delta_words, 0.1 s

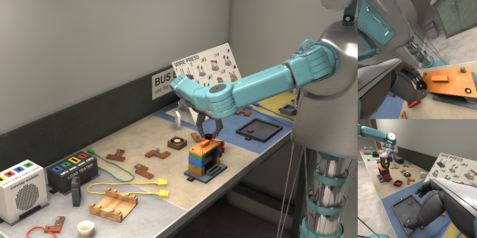R 451 810 1954, -9 82 -57, -99 0 15, 72, tips 15 3 124, 24 90 126, 7 90 125. L 123 872 1643, 0 100 0, -100 0 -2, 25, tips 16 -26 124, 24 -67 125, 6 -66 124. Base. Camera 1002, 1 44 90, 100 -1 0

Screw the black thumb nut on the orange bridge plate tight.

R right 0 open 1t500500500i500501500m500500500 L up 3 near 1 ccw 23 open 2t501501500i500499500m500498500
